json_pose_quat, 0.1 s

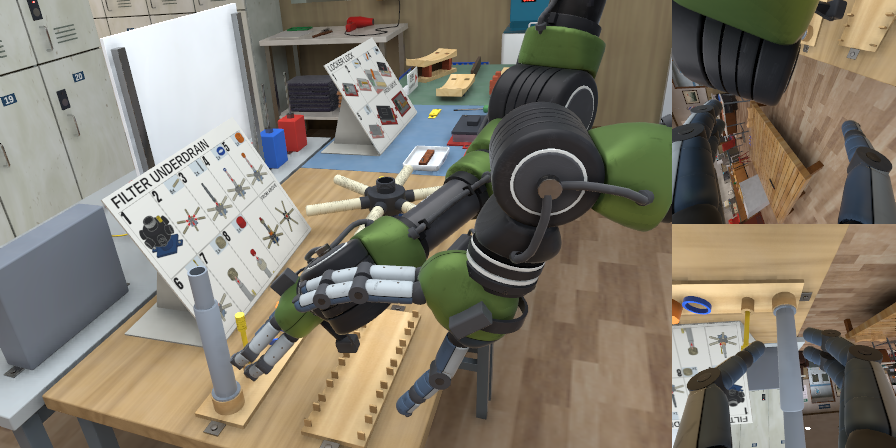R 536 83 115, 71 -4 -70, 5 100 0, 42, tips 0 -30 146, 12 29 147, -12 29 147. L 356 225 245, 83 1 -56, -56 0 -83, 126, tips 0 75 145, 12 -74 147, -12 -74 147. Base. Camera 257 630 590, 24 -86 -45, -97 -22 -10
{"right": {"position": [0.536, 0.083, 0.115], "rotation": [0.384, 0.023, 0.923, -0.010], "gripper": 0.042, "thumb": [0.000, -0.030, 0.146], "index": [0.012, 0.029, 0.147], "middle": [-0.012, 0.029, 0.147]}, "left": {"position": [0.356, 0.225, 0.245], "rotation": [0.333, -0.626, 0.623, -0.330], "gripper": 0.126, "thumb": [0.000, 0.075, 0.145], "index": [0.012, -0.074, 0.147], "middle": [-0.012, -0.074, 0.147]}, "base": [0.000, 0.000, 0.000]}

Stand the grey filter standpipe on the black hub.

{"right": {"position": [0.544, 0.083, 0.113], "index": [0.012, 0.029, 0.146], "middle": [-0.012, 0.029, 0.146]}}
